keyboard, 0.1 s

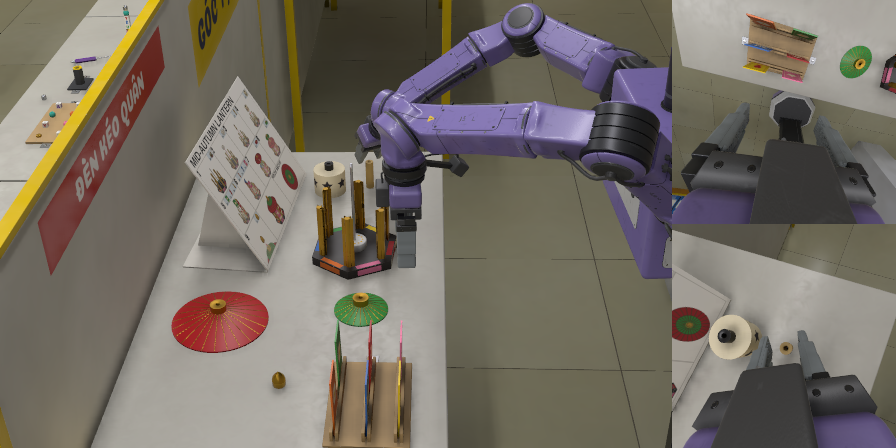R 23 1150 2104, -25 81 53, 90 0 43, 39. L 70 912 1363, 0 100 0, 2 0 100, 94. Base. Camera 1239, -3 54 84, 100 5 0

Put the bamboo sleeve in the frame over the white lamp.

R> f5
